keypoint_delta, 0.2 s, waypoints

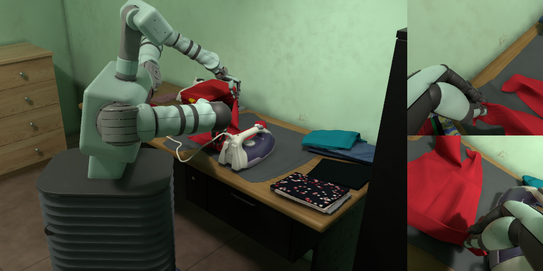R 45 735 1498, -16 98 15, 87 7 48, 0, tips 12 36 105, 19 44 106, 4 40 105. L 148 646 1809, 15 95 -28, -86 -1 -52, 0, tips 11 -32 105, 19 -42 105, 4 -39 105. Camera 788, 0 42 91, 100 1 0

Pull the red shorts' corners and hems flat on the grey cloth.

R500500499500500501500500501t507544469i495468480m501488492 L514521519497495484497497484t508458471i495529480m501514490
